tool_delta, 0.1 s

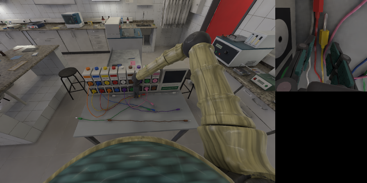R -15 750 633, -2 100 0, -7 0 -100, 36. Camera 777, 0 74 67, 100 0 0

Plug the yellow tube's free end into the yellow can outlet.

R499499504500500500500
